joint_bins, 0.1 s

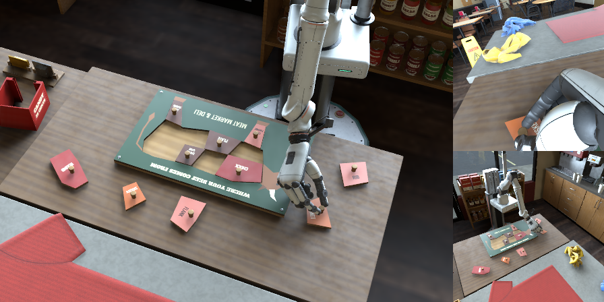R joints 6 37 119 -15 -39 83, 726 52 36, 39 61 -69, 84 -55 -1, 2, tips 22 50 177, 22 86 179, 9 62 105, -14 57 94, -30 55 85. Torso joints 517. Base. Camera 1728 -87 1487, -62 -9 -78, -15 99 1

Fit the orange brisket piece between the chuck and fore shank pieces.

128 125 129 126 130 129 0 129 133 127 130 124 127 128 127 125 128 127 125 128 128 126 128 128 128 128
